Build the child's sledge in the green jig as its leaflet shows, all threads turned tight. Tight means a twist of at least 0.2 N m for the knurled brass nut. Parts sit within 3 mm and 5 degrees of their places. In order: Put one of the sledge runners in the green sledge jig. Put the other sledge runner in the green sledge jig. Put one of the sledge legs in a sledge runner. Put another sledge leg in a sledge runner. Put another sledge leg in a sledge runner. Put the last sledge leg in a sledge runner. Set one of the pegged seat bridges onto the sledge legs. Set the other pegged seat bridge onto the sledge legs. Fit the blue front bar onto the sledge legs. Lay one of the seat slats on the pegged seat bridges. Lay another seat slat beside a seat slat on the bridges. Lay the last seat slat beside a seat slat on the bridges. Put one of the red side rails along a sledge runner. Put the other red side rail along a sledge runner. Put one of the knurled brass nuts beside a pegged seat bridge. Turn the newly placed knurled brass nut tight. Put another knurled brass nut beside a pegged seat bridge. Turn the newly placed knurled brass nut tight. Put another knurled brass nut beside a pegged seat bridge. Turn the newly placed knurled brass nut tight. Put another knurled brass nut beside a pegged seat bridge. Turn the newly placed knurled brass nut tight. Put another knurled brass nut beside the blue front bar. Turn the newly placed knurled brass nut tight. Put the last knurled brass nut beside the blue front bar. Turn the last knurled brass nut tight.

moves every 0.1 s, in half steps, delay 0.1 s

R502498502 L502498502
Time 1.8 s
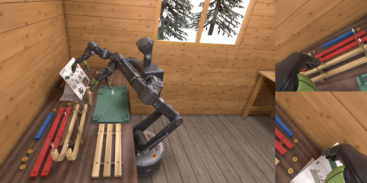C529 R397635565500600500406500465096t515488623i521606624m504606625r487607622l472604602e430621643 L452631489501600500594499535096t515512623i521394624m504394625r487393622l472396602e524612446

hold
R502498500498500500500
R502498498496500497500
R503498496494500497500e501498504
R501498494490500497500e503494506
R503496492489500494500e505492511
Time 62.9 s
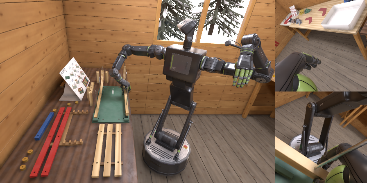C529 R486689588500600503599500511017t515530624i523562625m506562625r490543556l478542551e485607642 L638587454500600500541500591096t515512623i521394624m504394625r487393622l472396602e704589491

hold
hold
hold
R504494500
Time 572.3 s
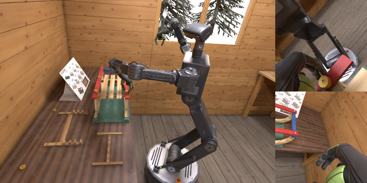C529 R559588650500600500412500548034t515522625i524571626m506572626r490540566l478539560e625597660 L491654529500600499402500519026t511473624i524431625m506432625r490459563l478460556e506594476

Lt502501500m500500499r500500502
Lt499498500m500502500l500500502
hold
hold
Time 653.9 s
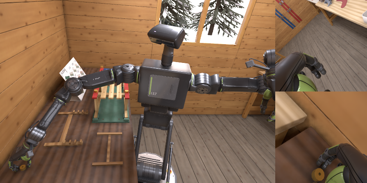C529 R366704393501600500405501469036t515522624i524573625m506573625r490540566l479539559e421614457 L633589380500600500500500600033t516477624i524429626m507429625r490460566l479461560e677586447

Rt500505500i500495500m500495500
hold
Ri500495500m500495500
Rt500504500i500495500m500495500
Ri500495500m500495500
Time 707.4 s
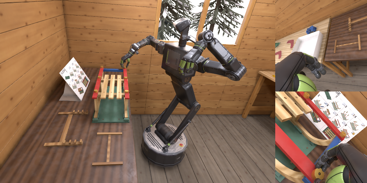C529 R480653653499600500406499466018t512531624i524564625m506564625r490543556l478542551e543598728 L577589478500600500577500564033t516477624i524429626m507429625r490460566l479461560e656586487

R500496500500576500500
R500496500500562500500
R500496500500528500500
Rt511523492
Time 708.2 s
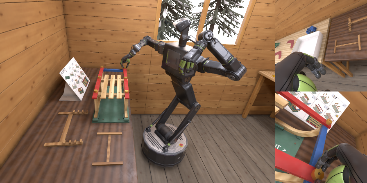C529 R480653653500600500400500504017t511531624i524563625m506564625r490543556l478542551e534599724 L577589479500600500577500564033t516477624i524429626m507429625r490460566l479461560e656586487

R500496500502560500500
hold
R502496502500508500500t511524491m499486494
hold
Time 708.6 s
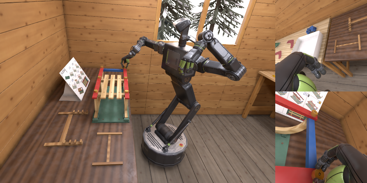C529 R479653653500600500407500536017t515531624i523562625m507565626r490543556l478542551e524600718 L576589478500600500577500564033t516477624i524429626m507429625r490460566l479461560e656586487

hold
R502496504500520500500
R502496504500538500500t507523491i498491497
R502496502502530500500
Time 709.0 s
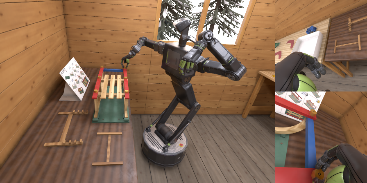C529 R479653653499600499409500541017t516531624i524562625m506565626r490543556l478542551e523601717 L577589479500600500577500564033t516477624i524429626m507429625r490460566l479461560e656586487

hold
hold
hold
Rt505512497i499496499m500492497
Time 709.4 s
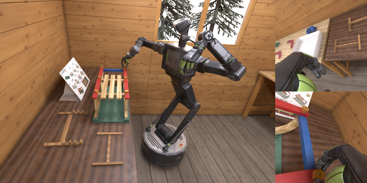C529 R479653653499600500415499552017t514531624i524562625m506565626r490543556l478542551e519601715 L576589478500600500577500564033t516477624i524429626m507429625r490460566l479461560e656586487

Rt499500500i500499500m500499500
Rt500498500i500502500m500502500
R502498504t500496500i500504500m500504500
Rt501493500i499507500m500506500r500499502l500499502
Rt501493500i499508500m500504500r500497503l500498504
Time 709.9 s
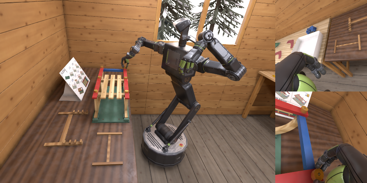C529 R479653653499600500415499553023t514528624i524565625m506567626r490543556l478542551e519601715 L577589478500600500577500564033t516477624i524429626m507429625r490460566l479461560e656586487

Rt501496500i500505500m500502499r500498506l500499503
Rt501499500i500501500m500500499r500499504l501499505
hold
Rr500500502l501499504
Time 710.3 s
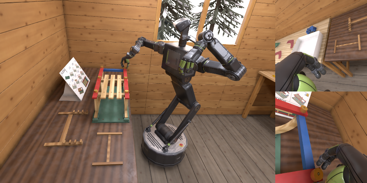C529 R479653653499600500415499553034t515522624i524571625m506571625r490540561l478540555e519601715 L577589478500600500577500564033t516477624i524429626m507429625r490460566l479461560e656586487

Rr500500502l500500502
Rr500500502
Rr500500502l500500501
Rr500500502
Rr500500502
R500500500
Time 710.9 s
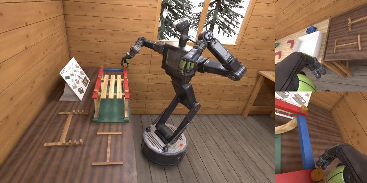C529 R479653653500600500415499553033t515522624i524570625m506571625r490540566l478539560e519601715 L577589478500600500577500564033t516477624i524429626m507429625r490460566l479461560e656586487

hold
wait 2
R502484502
R502468502
R502456502
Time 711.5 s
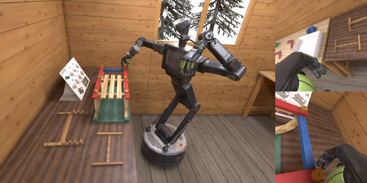C529 R479652653499600500415499553033t515522624i524570625m506571625r490540566l478539560e519601714 L577589478500600500577500564033t516477624i524429626m507429625r490460566l479461560e656586487

R500450500
R500446500
R500444500
R500452500
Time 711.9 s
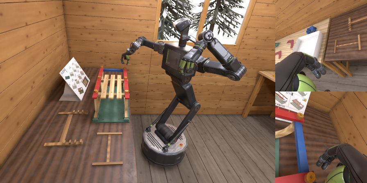C529 R479642653499600500415499553033t515522624i524570625m506571625r490540566l478539560e519600714 L577589478500600500577500564033t516477624i524429626m507429625r490460566l479461560e656586487

R502464500
R502480502
hold
hold
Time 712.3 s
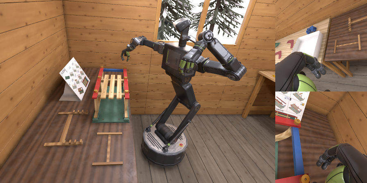C529 R479634653499600500415499553033t515522624i524570625m506571625r490540566l478539560e518599714 L577589478500600500577500564033t516477624i524429626m507429625r490460566l479461560e656586487

hold
R500480500
R500460500
R500444500498496500500e500482496
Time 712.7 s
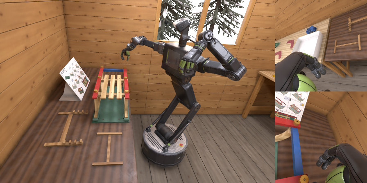C529 R479632653500600500415499553033t515522624i524570625m506571625r490540566l478539560e518598713 L577589479500600500577500564033t516477624i524429626m507429625r490460566l479461560e656586487

R502440500498490498500e502474500 Le502498502
R500434500500484500500e506472502
R498424498500466500500e510480505
R496412498500448500500
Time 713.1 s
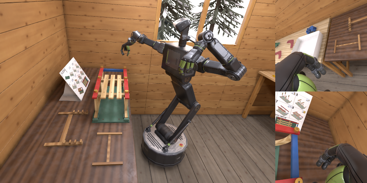C529 R479619653500600500410500544033t515522624i524570625m506571625r490540566l478539560e518594713 L577589478500600500577500564033t516477624i524429626m507429625r490460566l479461560e657586487

R496410498500436500500
R496414498500430500500
R494418498500430500500
R496428498500436500500
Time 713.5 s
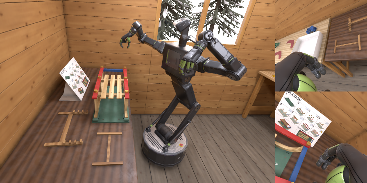C529 R478600652500600500400500498033t515522624i524570625m506571625r490540566l478539560e521592715 L577589479500600500577500564033t516477624i524429626m507429625r490460566l479461560e657585487

R498444498498450502500
R498462498498468502500
R498480500500484500500
hold
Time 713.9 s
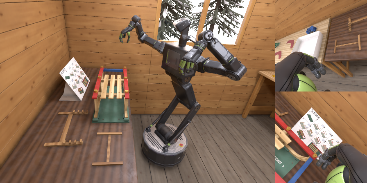C529 R477590652500600500406500467033t515522624i524570625m506571625r490540566l478539560e521591715 L577589479500600500577500564033t516477624i524429626m507429625r490460566l479461560e657585487

hold
hold
hold
hold
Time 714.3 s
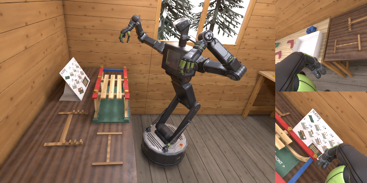C529 R477589652500600500406500466033t515522624i524570625m506571625r490540566l478539560e520590715 L577589478500600500577500564033t516477624i524429626m507429625r490460566l479461560e657585487

hold
hold
hold
hold
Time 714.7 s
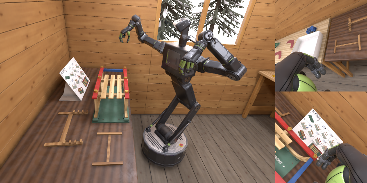C529 R477589652500600500406500466033t515522624i524570625m506571625r490540566l478539560e520590715 L577589478500600500577500564033t516477624i524429626m507429625r490460566l479461560e657585487

done
